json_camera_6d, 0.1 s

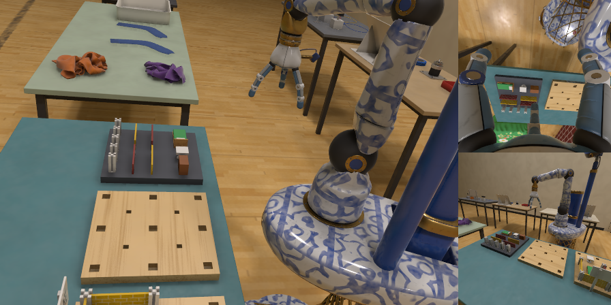R 145 -175 1155, -15 84 52, -25 47 -84, 142, tips 0 -82 147, 71 41 147, -71 41 147. Base. Camera 692, 15 -85 -51
{"arm": {"position": [0.145, -0.175, 1.155], "rotation": [0.957, 0.253, -0.144, -0.252, 0.472, -0.845], "gripper": 0.142, "thumb": [0.000, -0.082, 0.147], "index": [0.071, 0.041, 0.147], "middle": [-0.071, 0.041, 0.147]}, "base": [0.000, 0.000, 0.000]}

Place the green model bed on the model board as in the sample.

{"arm": {"position": [0.144, -0.175, 1.157], "rotation": [0.957, 0.252, -0.145, -0.252, 0.470, -0.846], "gripper": 0.142, "thumb": [0.000, -0.082, 0.147], "index": [0.071, 0.041, 0.147], "middle": [-0.071, 0.041, 0.147]}, "base": [0.015, -0.029, 0.061]}
